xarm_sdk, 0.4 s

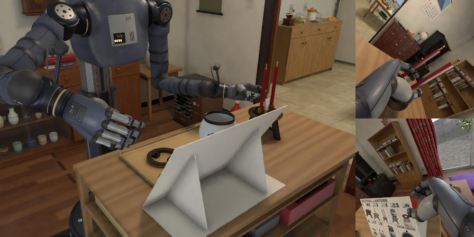R 655 -380 326, 18 86 -48, 98 -20 1, 34, tips 15 23 125, 21 71 125, 4 71 125, -12 72 122, -28 74 109. L 547 341 179, 100 -6 -2, -5 -100 2, 28, tips 15 -25 124, 23 -68 125, 7 -68 125, -10 -41 61, -22 -40 55. Base. Camera 1157 -755 618, -64 65 -41, 71 70 1
right.set_servo_cartesian([654.8, -379.7, 325.8, 178.9, -61.1, 79.4])
right.set_gripper_position(298)
right.move_thumb(14.6, 22.7, 124.5)
right.move_index(21.0, 71.3, 125.1)
right.move_middle(4.0, 71.4, 124.8)
right.move_ring(-12.4, 71.9, 121.7)
right.move_little(-27.5, 74.2, 108.8)
left.set_servo_cartesian([547.1, 341.1, 178.8, 136.8, -88.1, 40.0])
left.set_gripper_position(247)
left.move_thumb(14.7, -25.1, 124.3)
left.move_index(23.4, -67.6, 125.2)
left.move_middle(6.9, -68.3, 125.2)
left.move_ring(-10.1, -40.9, 61.2)
left.move_little(-21.7, -39.8, 55.4)
base.move(0.0, 0.0, 0.0)

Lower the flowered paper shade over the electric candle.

right.set_servo_cartesian([654.6, -379.7, 325.6, 178.9, -61.1, 79.4])
right.set_gripper_position(302)
right.move_thumb(14.7, 22.3, 124.6)
right.move_index(20.9, 71.4, 125.1)
right.move_middle(4.0, 70.8, 124.9)
right.move_ring(-12.4, 71.7, 121.7)
right.move_little(-27.5, 74.1, 108.8)
left.set_servo_cartesian([527.0, 338.4, 180.4, 154.0, -87.4, 22.1])
left.set_gripper_position(245)
left.move_thumb(15.3, -25.3, 124.2)
left.move_index(23.4, -68.2, 125.2)
left.move_middle(5.9, -68.0, 125.3)
left.move_ring(-10.1, -40.7, 64.6)
left.move_little(-21.5, -39.5, 58.3)
base.move(0.0, -0.2, 0.0)
